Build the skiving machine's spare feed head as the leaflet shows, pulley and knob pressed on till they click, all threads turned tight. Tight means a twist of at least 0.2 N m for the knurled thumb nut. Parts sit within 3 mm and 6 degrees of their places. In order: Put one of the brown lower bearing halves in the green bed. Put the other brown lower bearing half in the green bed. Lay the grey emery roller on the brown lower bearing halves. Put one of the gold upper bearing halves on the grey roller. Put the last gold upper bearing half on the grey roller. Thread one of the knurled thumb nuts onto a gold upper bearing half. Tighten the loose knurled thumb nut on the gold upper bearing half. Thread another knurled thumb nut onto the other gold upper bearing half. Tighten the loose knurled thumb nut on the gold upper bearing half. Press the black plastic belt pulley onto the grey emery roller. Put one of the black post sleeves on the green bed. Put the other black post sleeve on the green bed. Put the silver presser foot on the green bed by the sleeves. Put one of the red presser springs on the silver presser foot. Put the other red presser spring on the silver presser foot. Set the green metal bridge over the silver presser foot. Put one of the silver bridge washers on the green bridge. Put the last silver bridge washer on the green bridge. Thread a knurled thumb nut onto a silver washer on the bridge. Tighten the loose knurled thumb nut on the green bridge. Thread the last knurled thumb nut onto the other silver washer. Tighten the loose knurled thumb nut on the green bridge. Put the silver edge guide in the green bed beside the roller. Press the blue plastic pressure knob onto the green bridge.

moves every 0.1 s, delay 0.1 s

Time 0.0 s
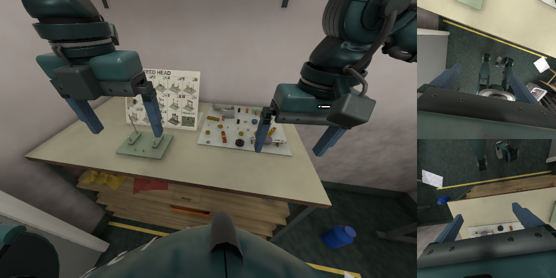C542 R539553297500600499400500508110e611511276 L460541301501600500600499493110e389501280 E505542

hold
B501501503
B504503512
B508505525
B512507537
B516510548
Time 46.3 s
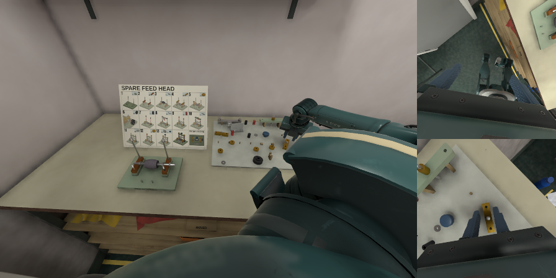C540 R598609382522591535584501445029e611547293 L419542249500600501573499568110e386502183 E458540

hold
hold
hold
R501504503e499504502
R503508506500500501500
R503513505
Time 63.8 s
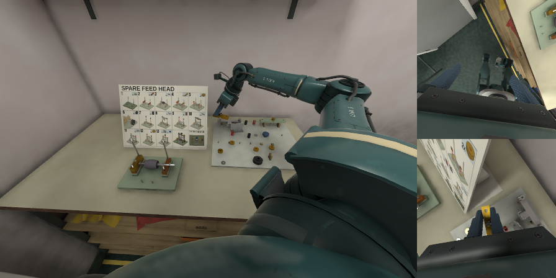C540 R505579392460589521547500588017e584536332 L419543249500600501573500568110e386502183 E458540

R471485452500528502500
R470488451500529501500e487489508
R469489450500530501500e475483515
R469489451500530501500e463477519
R465489454500530501500
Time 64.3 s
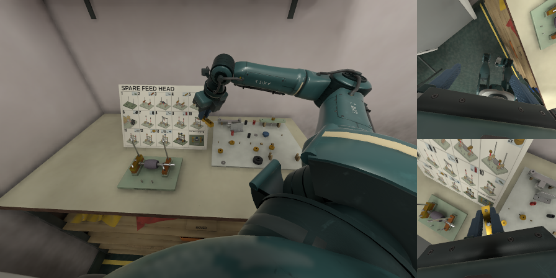C540 R489571365476589540586500552017e575529337 L419542249500600501573499568110e386502183 E458540

R461487458500529501500
R456485463499526501500
R454485468500523500500
R454493473500519500500
R458505478500514501500e440489495
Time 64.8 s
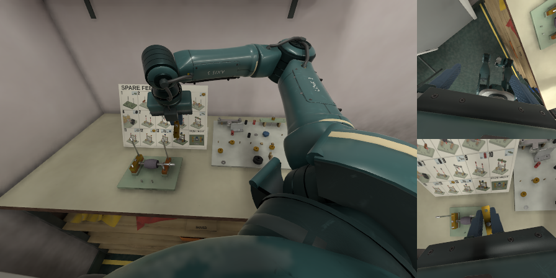C540 R466564344498588547600500505017e536515343 L419542249500600501573500568110e386501183 E458540

R473517486500508501500e462498496
R487525493
R496522498
R499514499
R500506500
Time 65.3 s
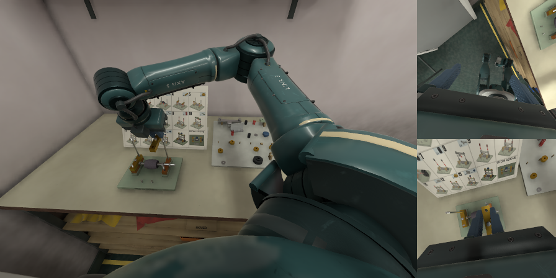C540 R456574339502588547600501495017e524517342 L419542249500600501573500568110e386501183 E458540

hold
hold
hold
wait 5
R501501503
R501502507
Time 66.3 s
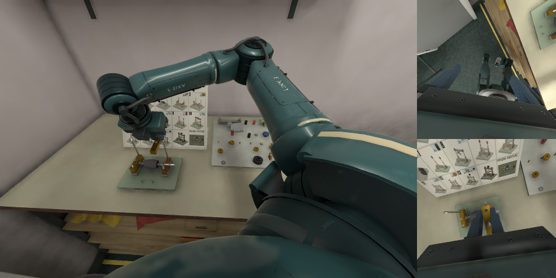C540 R456575339502588547600501495017e525518343 L419542249500600501573499568110e386502183 E458540

R501504510499500500500
R501504510
R500502508
R500501505500501500500
R500504502
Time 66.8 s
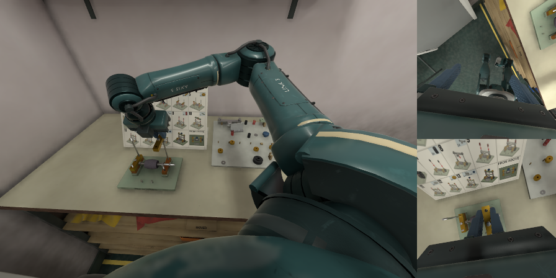C540 R456577344502589546600501494017e526519343 L419542249500600501573499568110e386502183 E458540

R500507500
R500508499
R500509500
R500509500
R500508500
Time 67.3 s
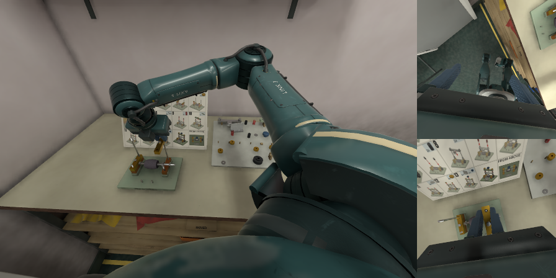C540 R456581344502589546600501494017e526521344 L419542249500600501573499568110e386502183 E458540

R500505500
hold
hold
R501503500
R501502500498499500500
R501501500
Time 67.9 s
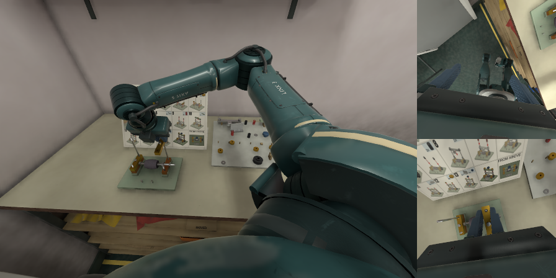C540 R456581344502588547600501494017e526521344 L419542249500600501573499568110e386502183 E458540

R502501500
hold
hold
R501502500
R501503500
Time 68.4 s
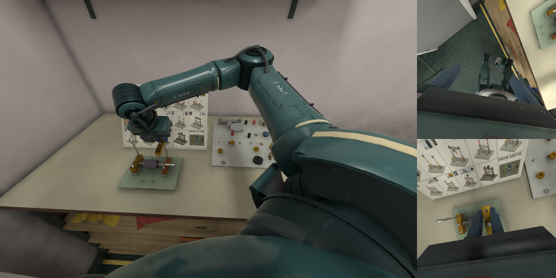C540 R457582344501589546600501495017e527522344 L419542249500600501573499568110e386502183 E458540

hold
hold
R500500500
hold
hold
R501507500
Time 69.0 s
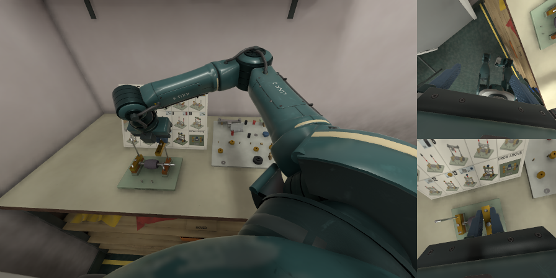C540 R457582344502589546600501495017e526522344 L419542249500600501573499568110e386501183 E458540

R500516500
R500524500
R500529500499500500500
R500528500e496510501
R500522500
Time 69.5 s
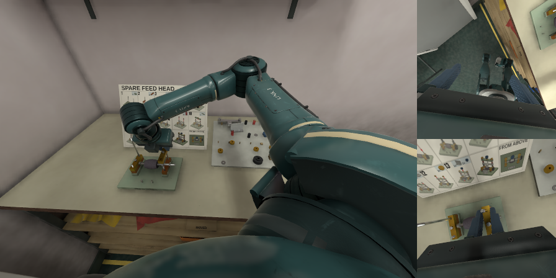C540 R457595344501589545600501495017e524528345 L419542249500600501573499568110e386502183 E458540

R500515500
R501511500
R500509500
R500509500
R500508500
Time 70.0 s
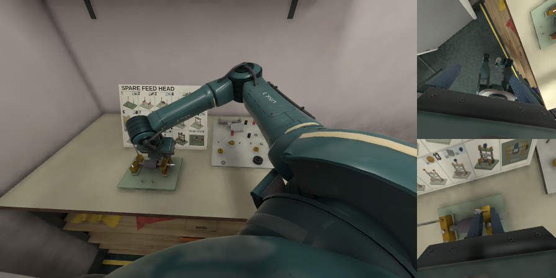C540 R457601344501589545600501495017e524531345 L419542249500600501573499568110e386502183 E458540

R500507500
R500504500
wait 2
R501500500
R501501500
R501502500
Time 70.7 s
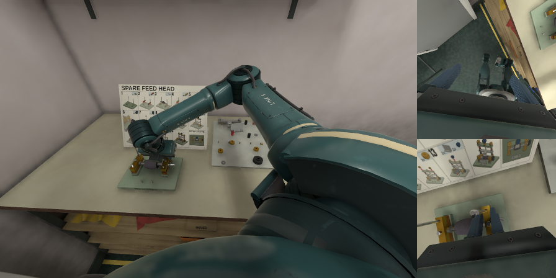C540 R457604344501589545600501495017e523532345 L419542249500600501573499568110e386502183 E458540

R501503500
R501505500
R501506500
hold
hold
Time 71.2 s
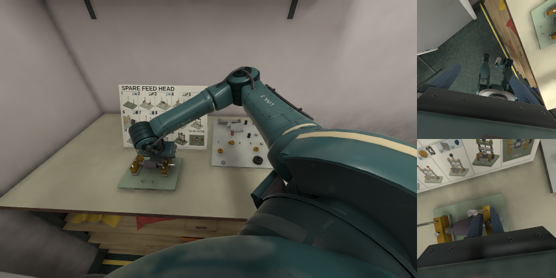C540 R457605344501589545600501495017e523533345 L419542249500600501573499568110e386502183 E458540

hold
R501504500500501499510
R501504500500501499509
R501503500499500500500
R500500500
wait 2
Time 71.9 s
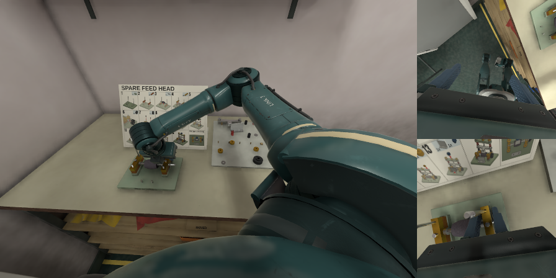C540 R457606344502590544600501494026e523534345 L419542249500600501573499568110e386502183 E458540

R499492495
R500482490
R502470485
R507465485499499500500
R525473496495498500500e532484502
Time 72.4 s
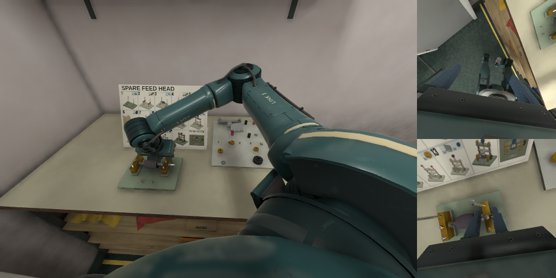C540 R458597339501590544600501495026e525528345 L419542249500600501573499568110e386502183 E458540

R544488510490496500510
R553505522487495501500
R552518528486494501500
R552523530485494499500
R551522531485494499500
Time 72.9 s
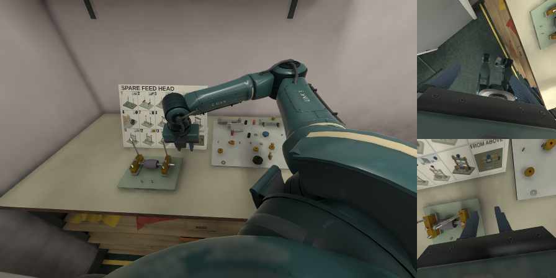C540 R482596348497597524600502503036e561532343 L419542249500600501573499568110e386501183 E458540

R551522530486494499500
R549521528488494499500
R541518524491495499500
R532514519494497499500
R522510513
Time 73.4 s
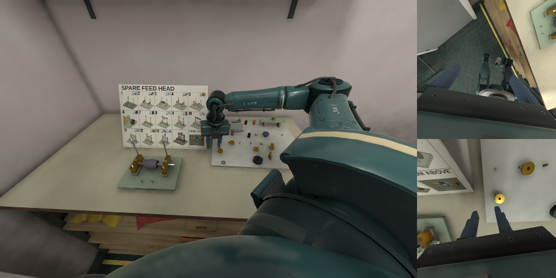C540 R507607363497600502599503513036e578538335 L419542249500600501573499568110e386502183 E458540

R514506507
R506502503500500500500
hold
hold
hold
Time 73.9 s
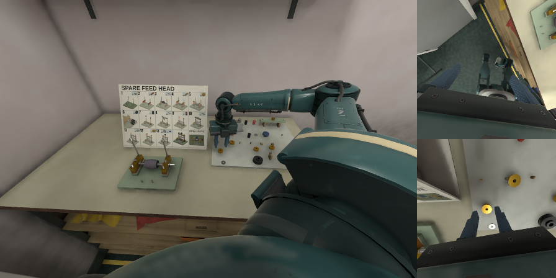C540 R512609366497600500599503513036e580539334 L419542249500600501573499568110e386501183 E458540

R500500500
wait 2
R500505499500501500500
R500510499500503500500
R500513499e498499502
R500513500499502500500e497499502
R500510500e498501502
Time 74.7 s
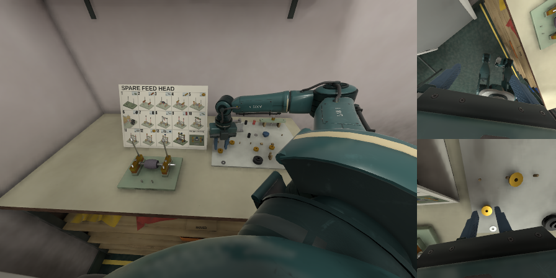C540 R512614366497600500599503510036e579540335 L419543249500600501573499568110e386502183 E458540

R501507500e500502501
R500503500e500500500
Re500500500
hold
R500500500500500500464
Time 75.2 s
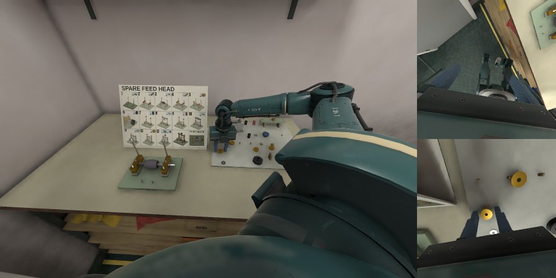C540 R512617366497600499600503509036e579540335 L419543249500600501573499568110e386502183 E458540

hold
hold
hold
hold
hold
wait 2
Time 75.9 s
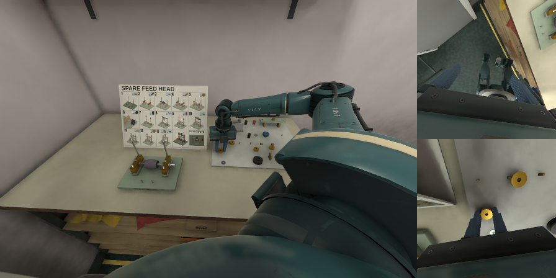C540 R512617366497600499600503509024e579540335 L419542249500600501573499568110e386502183 E458540

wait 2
R499492499
R495483496500499500500
R484480488500497500500
R473483478500494500500
R462485470500491500500e477492512
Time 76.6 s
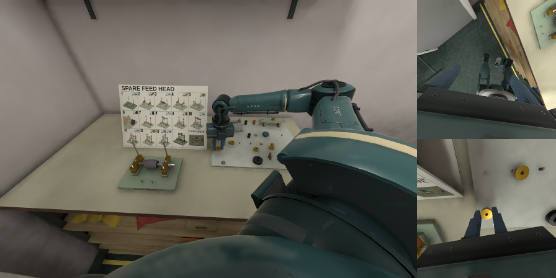C540 R505609360497600499599503514024e577539336 L419542249500600501573499568110e386502183 E458540

R455487464500488500500e470490515
R453488462500486500500e463491516
R452488461500485500500e459490515
R450487463500484500500
R449487467500483500500
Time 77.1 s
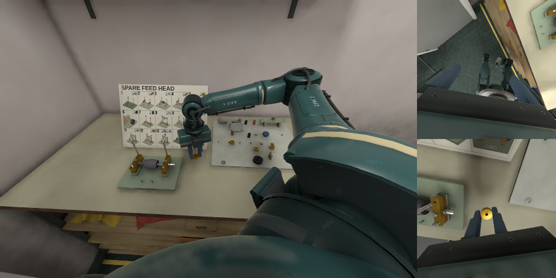C540 R480601340498600500592502540024e555532345 L419542249500600501573500568110e386501183 E458540

R446486474500483501500
R444485480500483501500
R442484488500485501500
R440484495500486501500
R442485499500488500500
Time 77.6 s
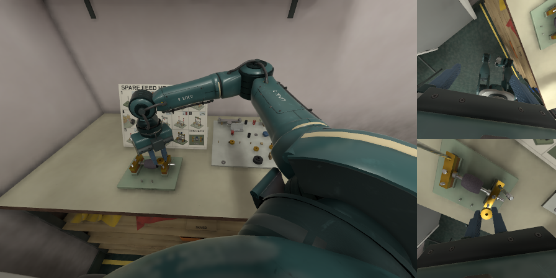C540 R449593330498600499575503566024e524529345 L419542249500600501573500568110e386501183 E458540

R446487500501490500500
R457500500501493501500
R472513500
R486517501500499501500
R496513502
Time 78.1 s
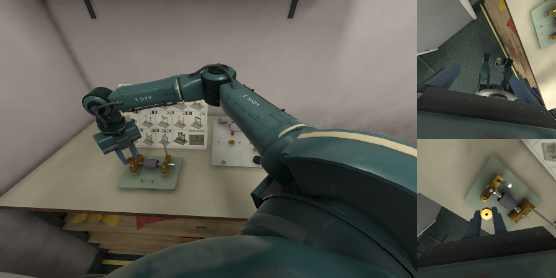C540 R429595329498600498567503574024e504531339 L419542249500600501573500568110e386501183 E458540

R500507502
hold
hold
hold
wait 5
R497503503
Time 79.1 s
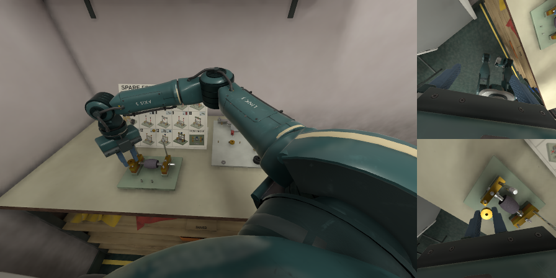C540 R429596330497600499567503574024e504532339 L419542249500600501573499568110e386501183 E458540

R493505506
R493506506
R495505504
R497506502500501500500
R499507500
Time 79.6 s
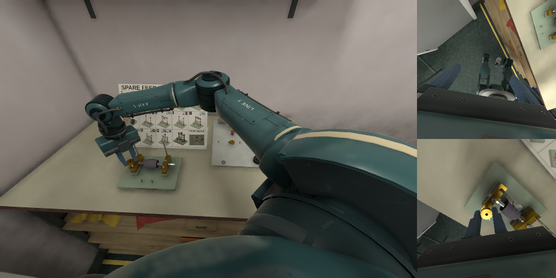C540 R426599332498600498568503574024e502534338 L419542249500600501573499568110e386501183 E458540

R500508500
R500508500e500500500
hold
hold
hold
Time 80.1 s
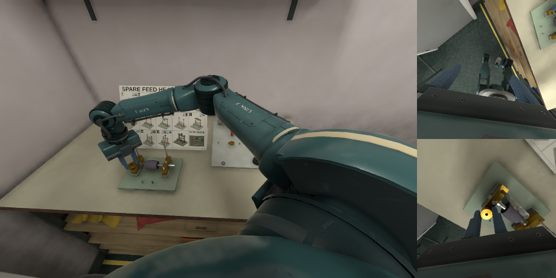C540 R425603332497600499568503573024e501536338 L419543249500600501573500568110e386502183 E458540

hold
R501502500500521499500
R501502500500542499500
R501502500500549499500
R501502500500550499500
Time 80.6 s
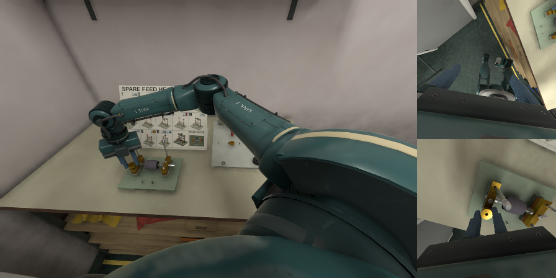C540 R426603332498600500595502532024e501535338 L419543249500600501573499568110e386502183 E458540

R501502500500551499500
R501502499500551498500
R501502499499550498500
R501502499499551499500
R500502499500551499500e495495497
